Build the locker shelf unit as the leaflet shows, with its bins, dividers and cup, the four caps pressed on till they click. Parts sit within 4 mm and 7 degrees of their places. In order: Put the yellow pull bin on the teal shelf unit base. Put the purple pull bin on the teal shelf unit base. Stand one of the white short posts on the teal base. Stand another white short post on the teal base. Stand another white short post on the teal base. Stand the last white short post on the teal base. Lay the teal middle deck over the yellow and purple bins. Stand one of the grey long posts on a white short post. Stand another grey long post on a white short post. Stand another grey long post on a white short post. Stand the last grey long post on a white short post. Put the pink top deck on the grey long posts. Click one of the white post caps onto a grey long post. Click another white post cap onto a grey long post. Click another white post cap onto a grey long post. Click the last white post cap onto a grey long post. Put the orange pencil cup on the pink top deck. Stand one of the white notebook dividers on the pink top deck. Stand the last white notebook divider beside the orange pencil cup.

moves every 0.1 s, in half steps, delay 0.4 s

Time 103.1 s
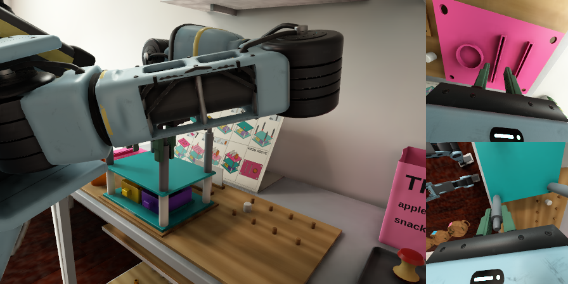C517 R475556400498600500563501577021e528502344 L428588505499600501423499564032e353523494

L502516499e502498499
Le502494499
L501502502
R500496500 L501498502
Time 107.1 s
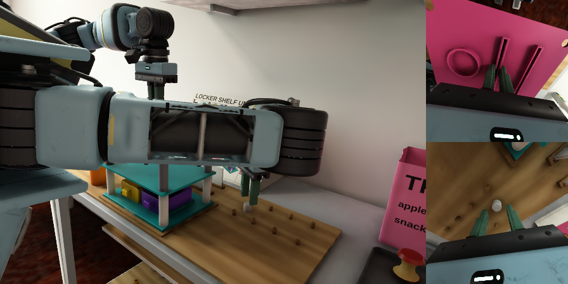C517 R528595425500600500465500593040e529526349 L465538435500600500423500564011e398493472

hold
R500496500
R500482500
R499464498500498500500e503478498
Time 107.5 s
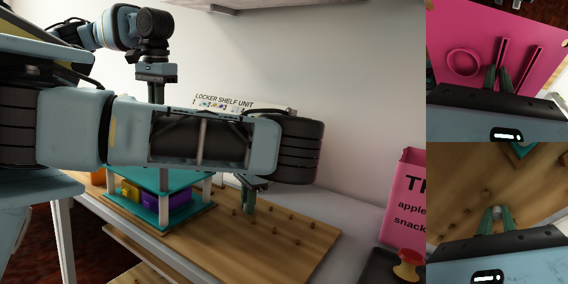C517 R527601425501600501464500593021e528529349 L465538435500600500423500564011e398493472

R495458494500490500500
R489456488500480500500
R475440476498472501500
R465418466500468503500
R459404458500464503500
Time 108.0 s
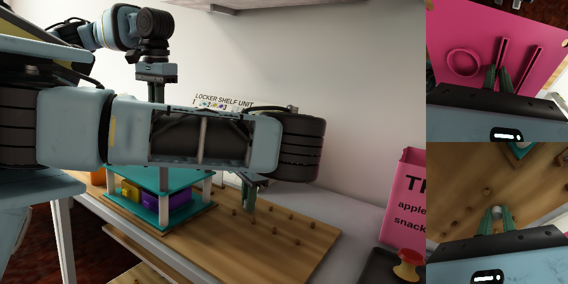C517 R527597425501600501464500593021e529527349 L465538435500600500423500564011e398493472

R455400454498460501500
R454398452498454501500e502456463
R452398453498448501500e501456464
R451398452498446501500e497456472
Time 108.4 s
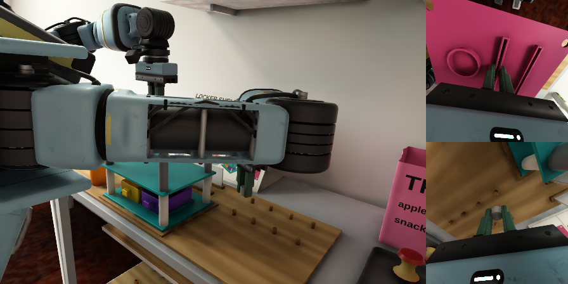C517 R523584420500600501447499585021e530521343 L465538435500600500423500564011e398493472

R452398453498448501500
R455400454498454501500
R456410455497462500500
R465426466497472500500
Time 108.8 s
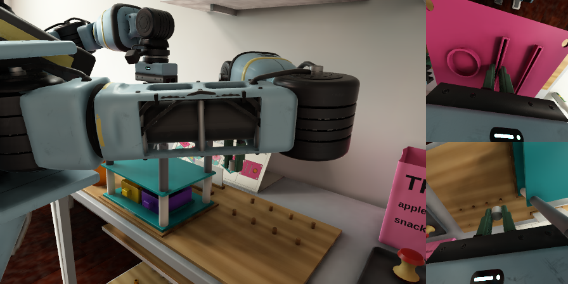C517 R513562410500600501422499562021e531513335 L465538435500600500423500564011e398493472

R475448476498484501500
R488472487498492501500
hold
R500500500
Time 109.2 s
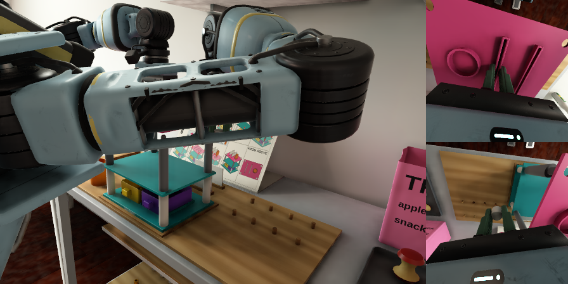C517 R505544402500600501407499535021e530505330 L465538435500600500423500564011e398492472

hold
hold
L500500500
L501504502
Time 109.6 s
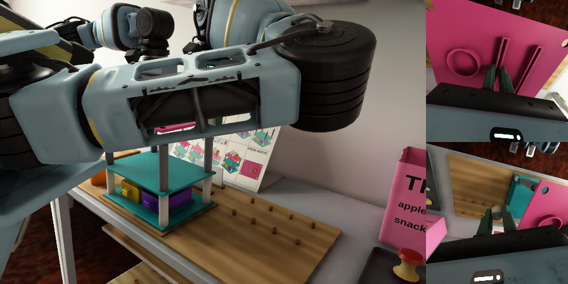C517 R501534397500600500403500525021e529502330 L465538435500600500423500564011e398492472

L501512502
L500520500
L500524500
L500524500
L500522500498498501500
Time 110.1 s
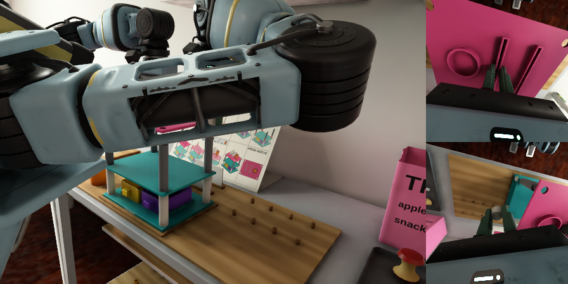C517 R501534397500600500403500525021e529502330 L465539435500600500423500564011e398492472

L500522500
L500514500500500500500
hold
hold
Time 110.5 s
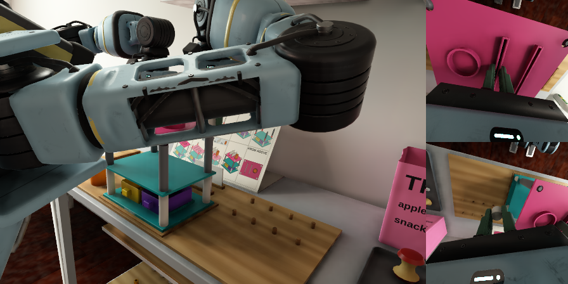C517 R501534397500600500403500525021e529502330 L465543435500600500423500564011e399495473

hold
R474504505500504500500
R443508511500510500500e496484528
R413512518500518500500e495480546
R400514520501522502500e490476560
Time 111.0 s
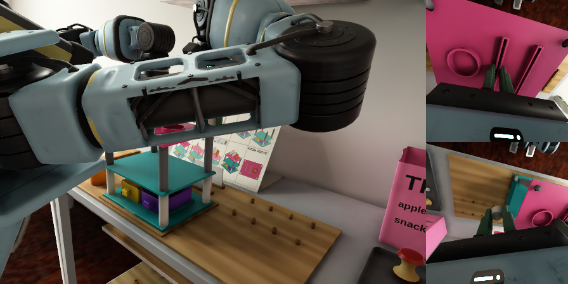C517 R501534397500600500403500525021e529502330 L465546435500600500423500564011e399497474

R413512518501518502500
R437508513500512503500
R466506505500506503500
hold
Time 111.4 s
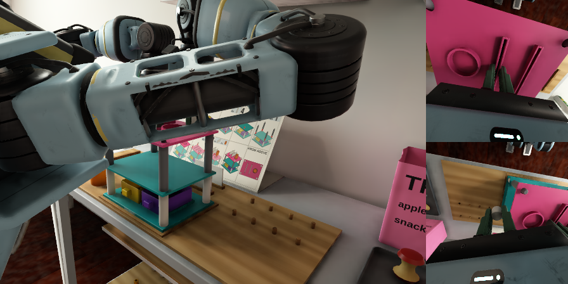C517 R490536399500600500405500532021e529500336 L465546435500600500423500564011e399497474

hold
hold
L500506500500500500519
hold
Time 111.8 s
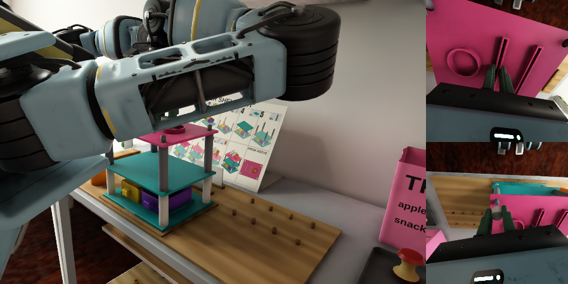C517 R476538402499600500409499541021e527496346 L465546435500600500423500564011e399497474

hold
hold
hold
hold
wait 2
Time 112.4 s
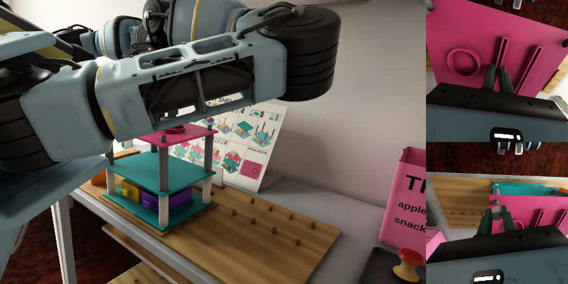C517 R475538402499600500409499541021e527496345 L465546435500600500423500564011e399497474

L498504501
L498484501500502500500
L497464502500506500500
L492458506502516499500
L480466513505526496500
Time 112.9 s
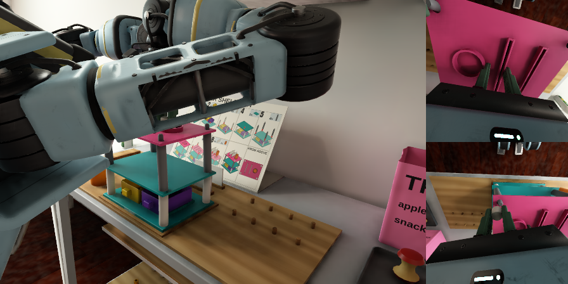C517 R476538402499600500409499541021e527496345 L465546435500600500423500564030e399497473

L452478529505538494500e448488531
L425486547506546491510
L406492558506550491500
L399496561506552491500
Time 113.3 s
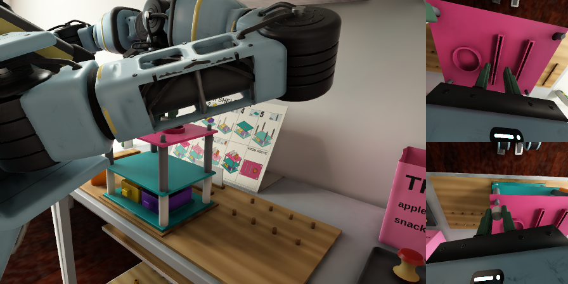C517 R476538402499600500409499541021e527496345 L464540436500600501427500568030e398494473

L397498560504560489500e374528549
L397500560504568489500e363534541
L396500561503570488500e358540527
L396504558500568487500e354550515
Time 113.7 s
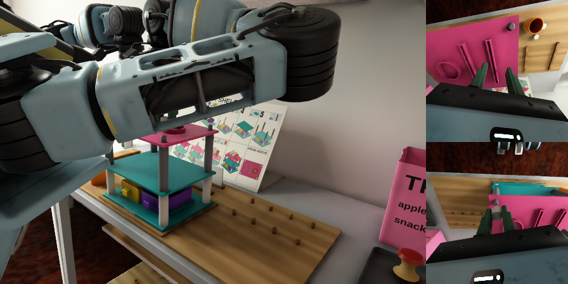C517 R475538402499600501409499541021e527497345 L447536446508600504456500590040e382494483

L398514557499564488500e353552498
L403530553497560490500e360550483
L418556544498542494500
L436584535499522498500
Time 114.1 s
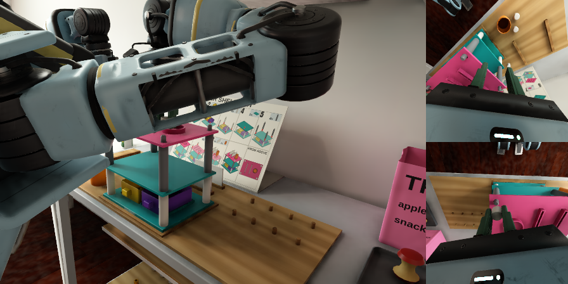C517 R476538402499600500409499541021e527496345 L425536459519598500504499600040e353502492

L464606522500508500500
L484616512500502500500
L495622504
L498620501
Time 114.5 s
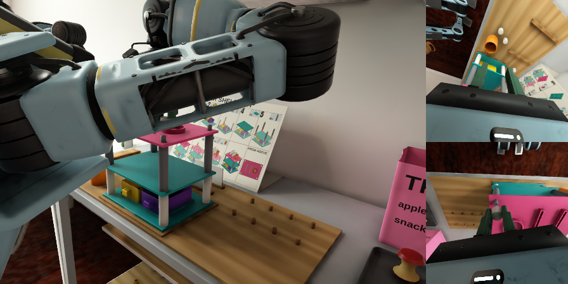C517 R475538402499600500409499541021e527497345 L406545469524597490540500592040e323513489

L504606499e498530497
L506590498
L508570497
L509554496
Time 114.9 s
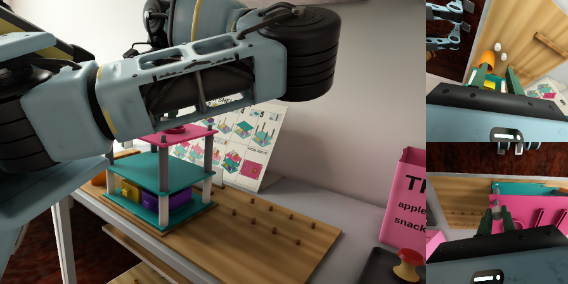C517 R476538402499600500409499541021e527496345 L402567471523597489542500591040e313523486

L506528498
hold
hold
L508524497
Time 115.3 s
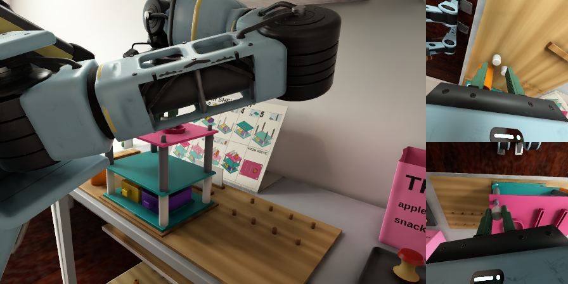C517 R476538402499600500409499541021e527496345 L403588470523597489542500591040e314529485

L514546492
L513546490
L508530494500500500472
L503516498
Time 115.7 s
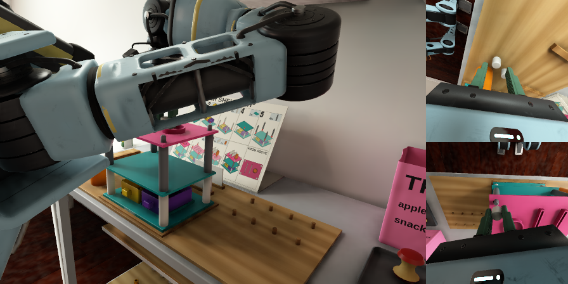C517 R475538402499600500409499541021e527496345 L404591470523597489542500591040e315531486

hold
hold
hold
hold
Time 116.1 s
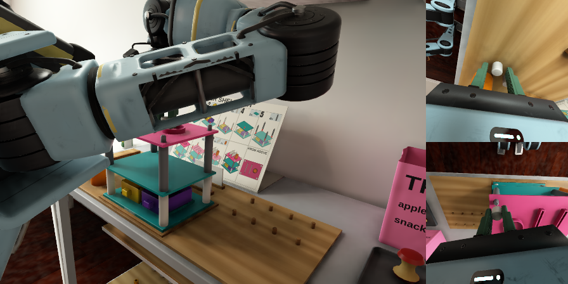C517 R476538402499600500409499541021e527496345 L406599468523597489542500591032e318535486

R499502498 L500496500
R497508492 L498474501500498500500
R493514488498500501500 L497444502500496500500
R494518489 L498414501500490500500e494462505
R499522496498498501500 L501390502500486500500e498454507
R500524500 L500378500498480501500e499454506
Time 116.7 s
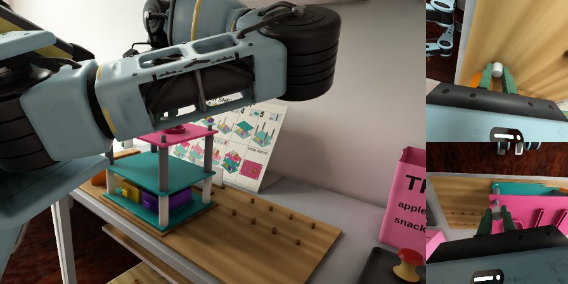C517 R475538402499600500409499541021e527496345 L406599468523597489542500591021e318535486

R500524500 L498374501498476501500e506454505
R500522500 L501374502500474500500e510452507
R500520500 L508376501500470500500
R500516500 L528382501500464500500
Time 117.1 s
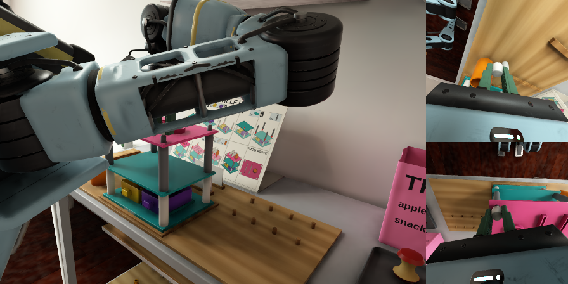C517 R474541400498600500409498541021e527498345 L406586469524597491537500593021e317528487

R500520500 L554394499498462501500
R502520499 L586422498498460501500
R502518499 L610452497500462500500e623458517
R500510500 L623480497500466500500e626466508
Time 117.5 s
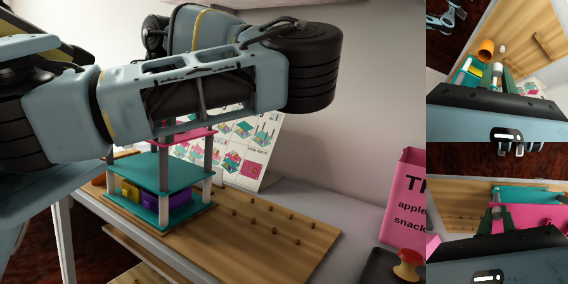C517 R474546400498600500409498540021e528501345 L407555469526597496517499599021e319518488

R500502500 L628494497500472500500e626478498
R500494500 L626502495500476497500e623484487
R500490500 L619502495500480497500
R499490498 L595504496502486499500
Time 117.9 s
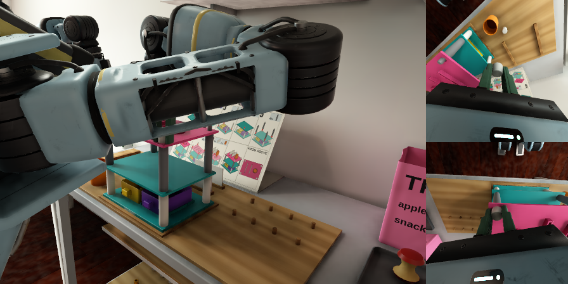C517 R474546400499600500409499540021e528501345 L423538469525597503488500599021e341508493

L568504497502492499500
L534502499
L510502500
L501502502499500498500
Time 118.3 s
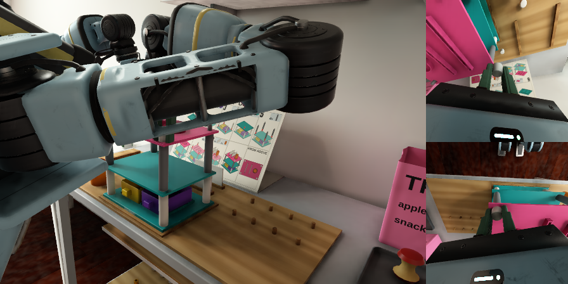C517 R475545400498600499409499540021e528500345 L447537468524597507471500596021e367504490

hold
L500500500
R500504500
R500508500500500500523
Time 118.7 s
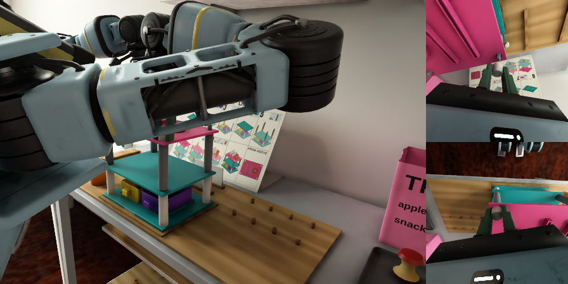C517 R474545400498600499409499540021e528500345 L459537467524597509466499594021e376504488

hold
hold
hold
R500496500 L500502500
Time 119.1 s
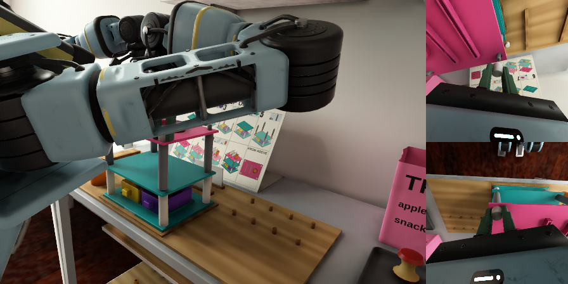C517 R474545400498600499409499540021e528500345 L459537467524597509466500594021e376504488

R500476500 L496510498
R501454502500502500500 L492518496498498501500
R504456509498506501500e492474503 L493522498
R510470520497514502500 L497522500
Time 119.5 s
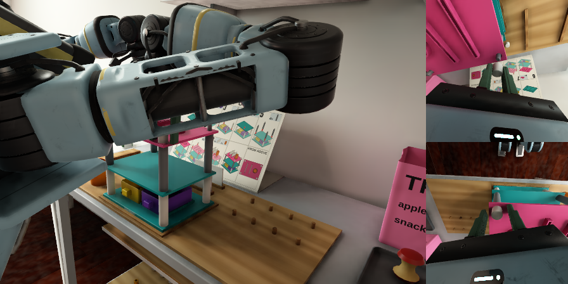C517 R474546400498600499409499540044e528500345 L459537467524597509466500594021e376504488

R528488544491532504500 L500524500
R543498568488550507486 L502524499
R547506580487564512500 L503524500
R545506579488572514500e490502537 L501520502
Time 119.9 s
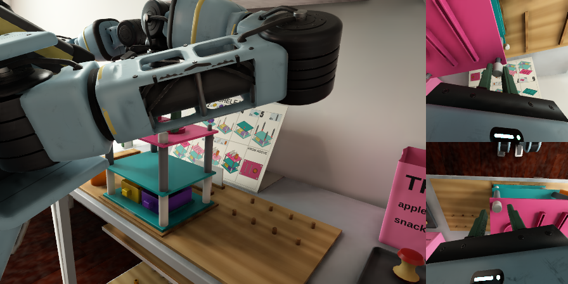C517 R475539400498600499409498542044e527497345 L458540467524597508465500594021e375506489

R541506574488576517500e491502532 L500522500500500503500
R540504573490578520500e493506528 L500526500
R541506574493580520500 L501526502
R541504577496578521500 L501524502
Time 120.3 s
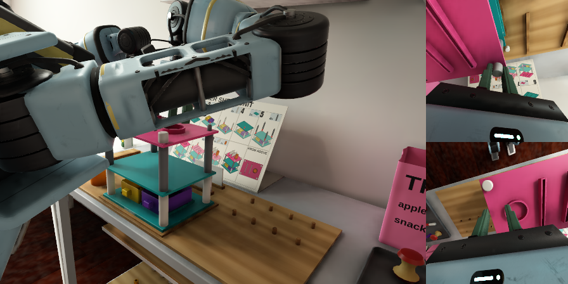C517 R481537411492599493424498565035e526497352 L458545467524597508465500594021e375508489

R542506579498578521500 L501516502
R543504583503578520500 L500508500
R549504591507578520500e495506516 L500500500
R553506593509574518500 L500494500e502492499
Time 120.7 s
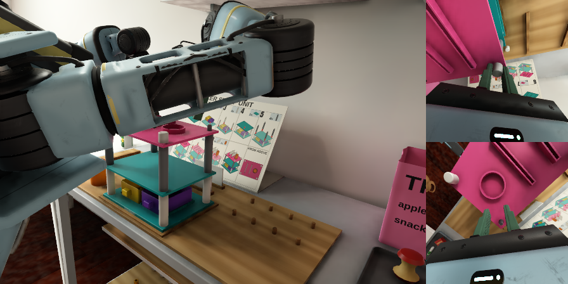C517 R491538429472596495479499598030e524498358 L458545467524597509465500594021e375508489

R547520582507558512500 Le497490500
R535544564506540508500 L500494500
R519582538505520504500
R508614514
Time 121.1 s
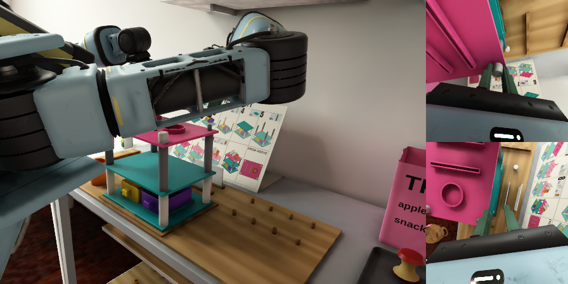C517 R500539447459590515536501593030e523501363 L458545467523597509465500594021e375508489

R501628502
R499622498502500496500
R497600500
R497570500
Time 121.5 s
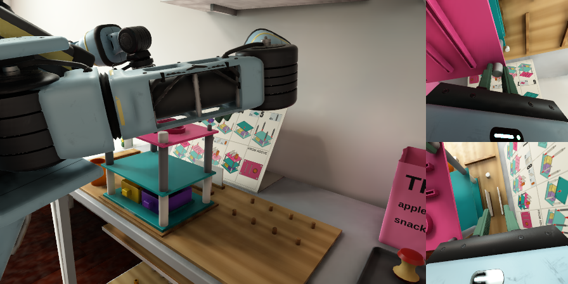C517 R508549460460586530563502578030e522507367 L458545467523597508465500594021e375507489

R500536500
R500512500
hold
hold
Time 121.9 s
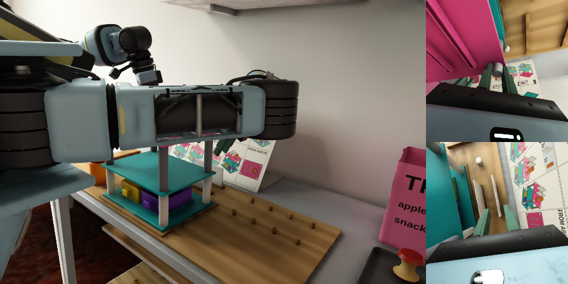C517 R508574460461587531563500578030e523519367 L458545467523597508465500594021e375507489

L500504500
L500508500500500500523
hold
hold
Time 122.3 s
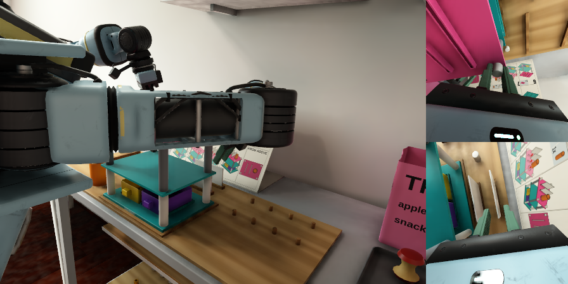C517 R507579460461587531563500578030e523521367 L458545467523597508465500594021e375507489

L500504500
L500498500
L500478500
L498456501
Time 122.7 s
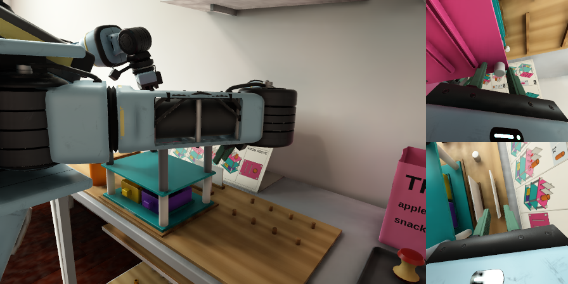C517 R507579460461587531563500578030e523521367 L458545467523597508465500594044e375507489

L491458502500498500500
L478474504500492503500
L447496510496482508500
L415512514494472512500
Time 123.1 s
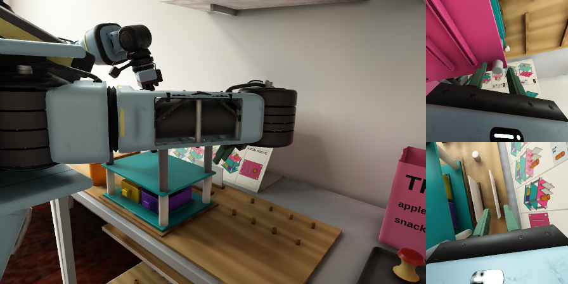C517 R507579460461587531563500578030e523521367 L458542467523597508465500594044e375507489

L390524517490460517500e428506517
L379530519486450521496e416508515
L379534519483450520500e411516512
L392544516485458516500e413524508
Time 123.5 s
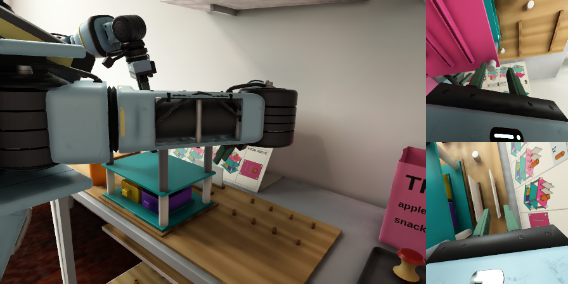C517 R508579460461587531563500578030e523521367 L450538468518598509456500590044e372504489

L426566511491474512500
L461594504
L487612502498498501500
L498622501
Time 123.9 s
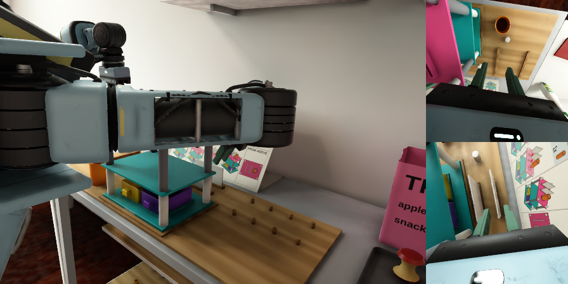C517 R507579460461587531563500578030e523521367 L425545472503600503429500570040e354506493

L500624500e499552498
L500616500e500546497
L498592501
L497566500
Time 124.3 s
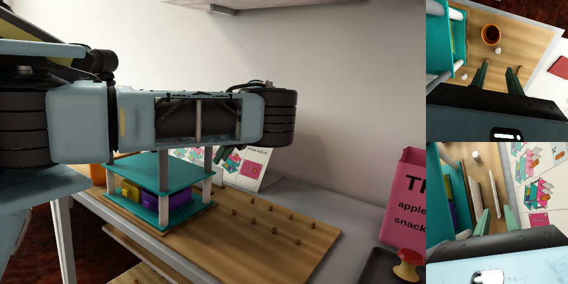C517 R508579460461587531563500578030e523521367 L417566473500600500423500564040e344516494

L500534500
hold
L500500500
hold
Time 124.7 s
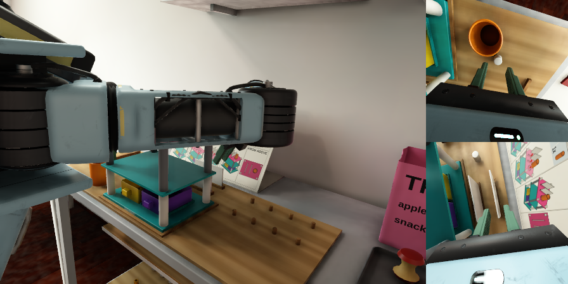C517 R507579460461587531563500578030e523521367 L417588473500600500423500564040e343526493

L500504500
L498526501
L496548501
L496546501
L498532501503500500472
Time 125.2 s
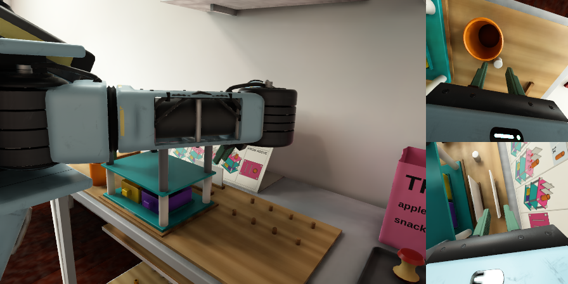C517 R507579460461587531563500578030e523521367 L417591473500600500423500564040e343529493

L500516500
L502506499
hold
L500496500
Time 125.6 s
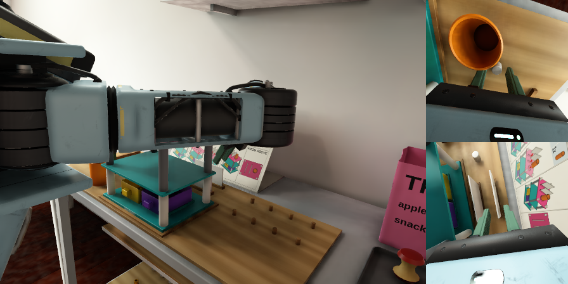C517 R507579460461587531563500578030e523521367 L416598473500600500423500564040e343532492

L500474500
L500448500500498500500e498470504
L500418500500492500500e496458505
L500396500498488501500e499450506
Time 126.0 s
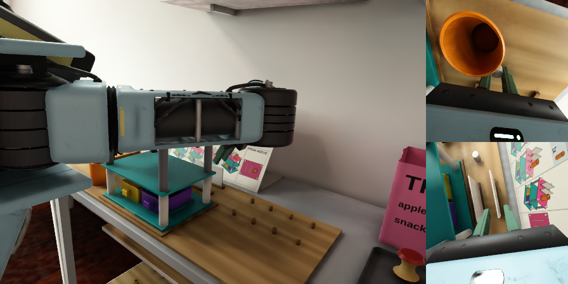C517 R507579460461587531563500578030e523521367 L416601473500600501423499564021e343533492

L500384500498484501500
L502380499500480500500
L502378496500478500500
L504380489498476501500e514440499
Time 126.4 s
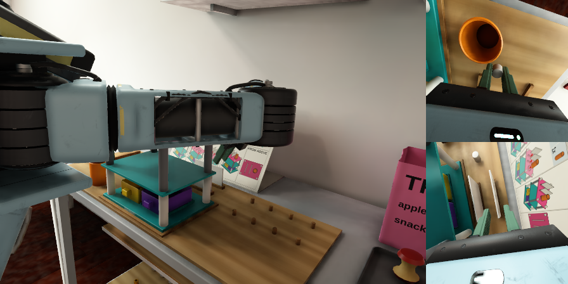C517 R508579460461587531563500578030e523521367 L416590473500600501422499562021e342528493

L512388473498472501500
L523398450500470500500
L533422425500472500500
L542448406500474500500
